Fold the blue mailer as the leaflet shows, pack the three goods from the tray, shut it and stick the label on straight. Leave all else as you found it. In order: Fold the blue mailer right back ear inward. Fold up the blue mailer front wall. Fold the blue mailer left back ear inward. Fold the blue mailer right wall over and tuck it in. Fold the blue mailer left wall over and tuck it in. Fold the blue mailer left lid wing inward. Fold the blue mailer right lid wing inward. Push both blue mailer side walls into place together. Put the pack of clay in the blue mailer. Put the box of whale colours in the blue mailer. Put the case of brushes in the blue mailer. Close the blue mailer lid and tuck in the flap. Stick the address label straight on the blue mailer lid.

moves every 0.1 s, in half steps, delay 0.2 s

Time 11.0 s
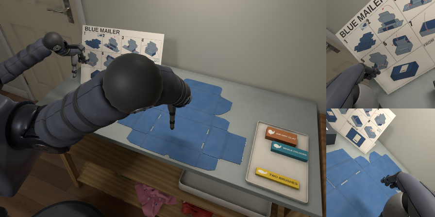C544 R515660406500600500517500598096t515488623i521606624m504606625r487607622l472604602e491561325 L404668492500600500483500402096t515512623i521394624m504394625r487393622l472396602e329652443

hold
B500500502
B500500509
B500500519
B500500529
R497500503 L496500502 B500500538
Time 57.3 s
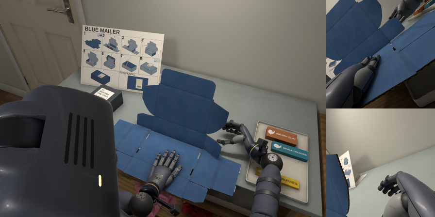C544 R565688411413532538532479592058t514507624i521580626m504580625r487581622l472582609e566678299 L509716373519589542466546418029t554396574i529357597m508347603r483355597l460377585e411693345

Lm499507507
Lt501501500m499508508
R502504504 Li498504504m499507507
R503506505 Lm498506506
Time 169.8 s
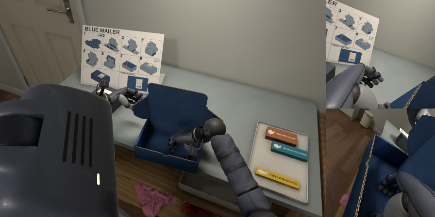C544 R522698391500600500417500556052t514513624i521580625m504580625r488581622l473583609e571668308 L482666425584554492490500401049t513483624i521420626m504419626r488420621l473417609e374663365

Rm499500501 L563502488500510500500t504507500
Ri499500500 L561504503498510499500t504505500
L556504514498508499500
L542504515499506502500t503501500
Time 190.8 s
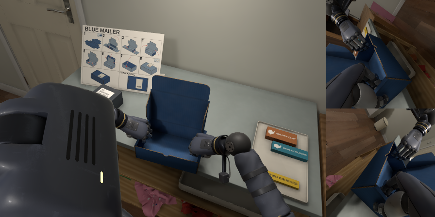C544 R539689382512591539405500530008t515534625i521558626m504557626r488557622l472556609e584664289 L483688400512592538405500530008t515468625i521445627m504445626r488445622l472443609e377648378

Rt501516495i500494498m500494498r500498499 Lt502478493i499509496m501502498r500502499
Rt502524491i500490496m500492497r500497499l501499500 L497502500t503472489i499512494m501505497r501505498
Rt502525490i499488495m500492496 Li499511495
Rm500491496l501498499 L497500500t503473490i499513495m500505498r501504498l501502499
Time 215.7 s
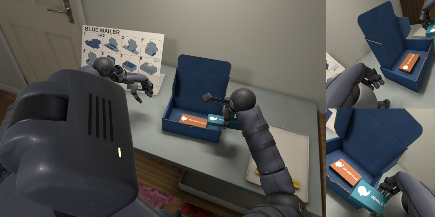C544 R558666408500600500519500598040t515515624i521570625m504570625r488570622l472567609e580657320 L485667440527596488422514439034t515477625i520429626m504429625r487429621l472426610e387645390

R444522568500510500500
R454528574502512501500t500512498m501494498
R463532574502512501500e448488548
R473546559500510500500e458494533
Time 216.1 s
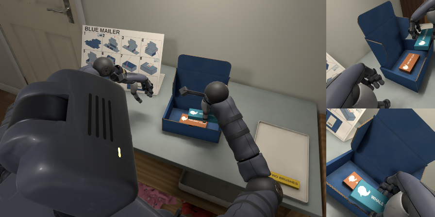C544 R543670420500600500522500598040t515515624i521570625m504570625r488570622l472567609e568656332 L485668440527596488422514439034t515477625i520429626m504429625r487429621l472426610e387645390

R483560544501506498500
R495572527503504500500
R502574513
R503556503
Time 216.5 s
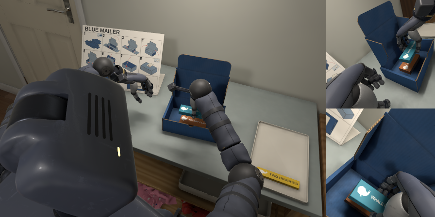C544 R537681432500600500528500596040t515515624i521570625m505570625r488570622l472567609e560657337 L485668440527596488422514439034t515477625i520429626m504429625r487429621l472426610e387645390

R503532500t501513499
R500512500
hold
hold
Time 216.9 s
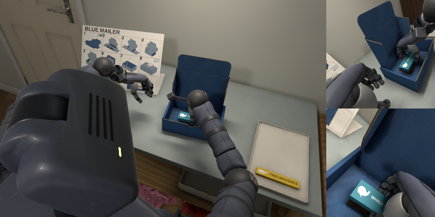C544 R538691433500600500529500596040t515515624i521570625m505570625r488570622l472567609e559660335 L485667440527596488422514439034t515477625i520429626m504429625r487429621l472426610e387645390

hold
hold
hold
R501498498
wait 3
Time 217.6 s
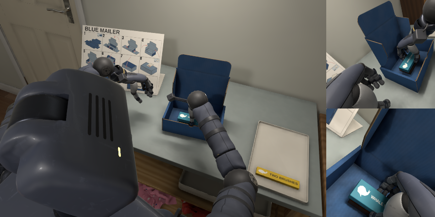C544 R538691433500600501529500596040t516515625i521570625m505570625r488570622l472567609e559660335 L485668440527596488422514439034t515477625i520429626m504429625r487429621l472426610e387645390

Rt500507499i500497499m500497499r500499500
Rt501500500i500499500m500499500r500499500
R500498500t500498500i500502500m500502500r500502500l500502500
Rt500498500i500503500m500503500r500503500l500503500
Rt499497500i500504500m500504500r500505500l500505500
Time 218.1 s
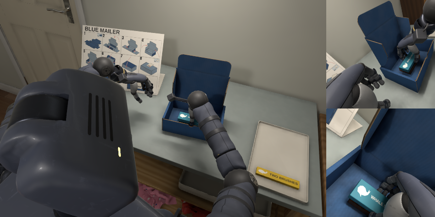C544 R538691433500600501529500596043t516513625i521571626m505570625r488570622l472567609e559660335 L485668440527596488422514439034t515477625i520429626m504429625r487429621l472426610e387645390

Rt499494500i500510500m500510500r500511500l500512500
Rt499495500i500510500m500511500r500511500l500517500
Rt499499500
Rt500502500l501507499
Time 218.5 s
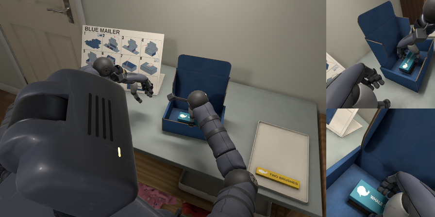C544 R538691433500600501529500596057t516508625i522580626m504580625r488580622l472579610e559660335 L485667440527596488422514439034t515477625i520429626m504429625r487429621l472426610e387645390

hold
hold
Rt500501500
R500488497
R500470494
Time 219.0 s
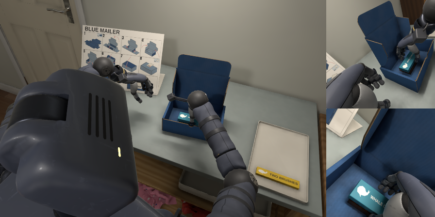C544 R538691433500600501529500596058t515510625i522583625m504584625r488584622l473586609e559660335 L485667440527596488422514439034t515477625i520429626m504429625r487429621l472426610e387645390

R499444489
R500422479500498500500
R511420460500494500500
R529434436498490499500e554488468
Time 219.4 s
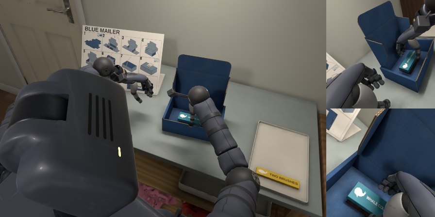C544 R538680431500600501528499596058t515510625i522583625m504584625r488584622l473586609e561658336 L485668440527596488422514439034t515477625i520429626m504429625r487429621l472426610e387645390

R545452417498486499500
R556464411499486502500
R563474412499490502500
R572484417497498500500
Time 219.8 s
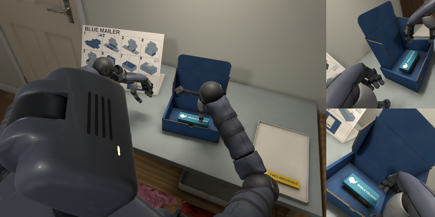C544 R546668415500600501520499598058t515510625i522583625m504584625r488584622l473586609e574657326 L485667440527596488422514439034t515477625i520429626m504429625r487429621l472426610e387645390

R581496425497504500500
R587504430499508502500
R589508434500510500500
R589508434500512500500
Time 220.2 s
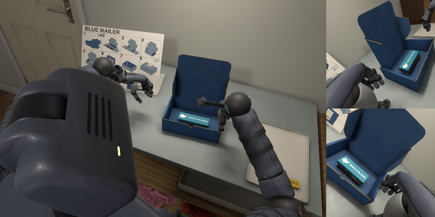C544 R563667398500600501521499598058t515510625i522583625m504584625r488584622l473586609e586658310 L485668440527596488422514439034t515477625i520429626m504429625r487429621l472426610e387645390

R589508434500512500500
R589508434498512499500
R588510436497512500500
R586514437499512502500e527476414
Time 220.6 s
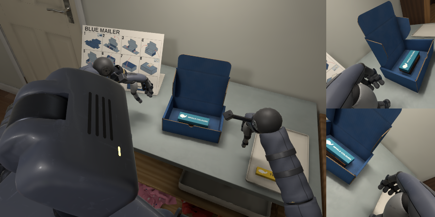C544 R582668384500600501530499596058t515510625i522583625m504584625r488584622l473586609e594657291 L485667440527596488422514439034t515477625i520429626m504429625r487429621l472426610e387645390

R582522442500510500500
R574532445500510500500
R567542450500510500500
R563550454500508500500
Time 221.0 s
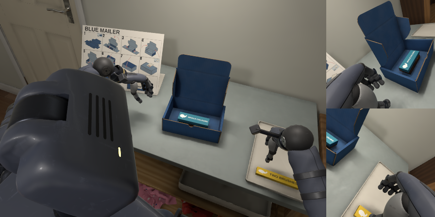C544 R600673371499600500537500593058t515510625i522583625m504584625r488584622l473586609e598652273 L485667440527596488422514439034t515477625i520429626m504429625r487429621l472426610e387645390

R546542466498506499500
R523522483
hold
R499498502500500500500
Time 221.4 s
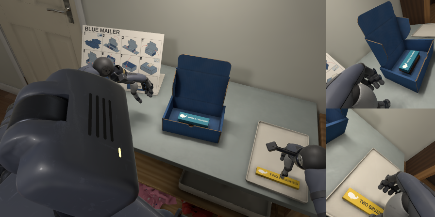C544 R610681364500600500541500591058t515510625i522583625m504584625r488584622l473586609e598650263 L485667440527596488422514439034t515477625i520429626m504429625r487429621l472426610e387645390

hold
R497518500t500504500i499495500m500495500r500495500l500494500
R495550503
R495568503t500504500i500495500m500495500l500494500
